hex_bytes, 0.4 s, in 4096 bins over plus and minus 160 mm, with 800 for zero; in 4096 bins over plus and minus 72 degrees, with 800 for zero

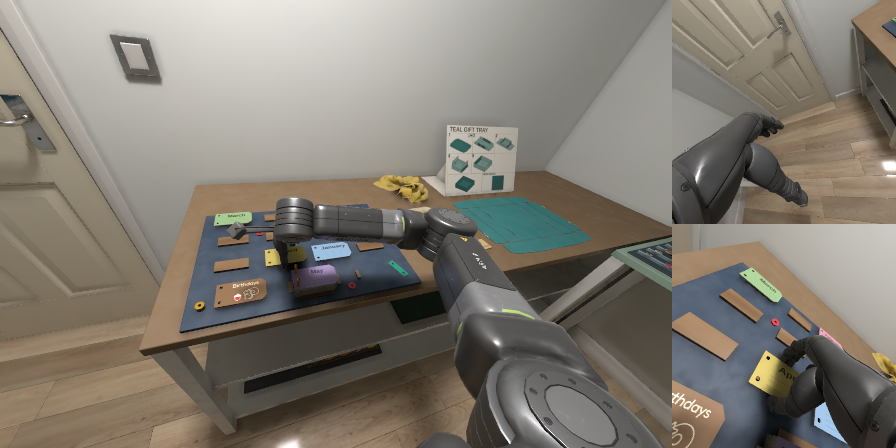R -95 445 420, -1 100 1, -29 -1 96, 53, tips 16 13 125, 23 81 125, 7 81 125, -10 41 62, -21 40 56. L -554 181 -104, 0 100 0, 61 0 -80, 96, tips 15 12 123, 21 -106 124, 4 -106 125, -13 -107 122, -28 -104 102. Base. Head -38 30. Camera 470, 7 61 79, 99 -11 0

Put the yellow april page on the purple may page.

7CC7C56218008008009A47F68148018047EE8017FD7ED7FF8018007DE8028077DF800800800800800800000800800800800800800800800800800800800800800800800800800800800
